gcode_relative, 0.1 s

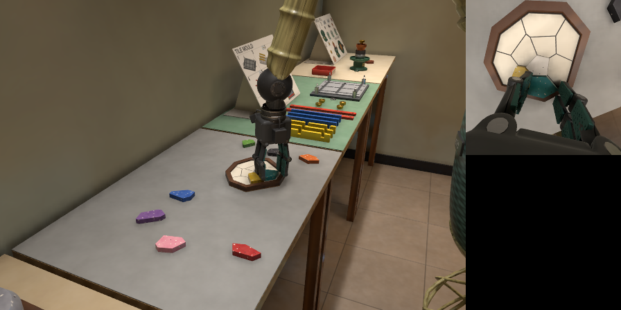R 590 -170 39, 1 0 -100, -78 -63 0, 51. Camera 356 755 517, 32 -85 -42, -94 -34 -1

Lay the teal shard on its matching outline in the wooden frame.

G91 G1 X0.0 Y0.6 Z-0.3 A-0.4 B-0.3 C0.0 S61.1
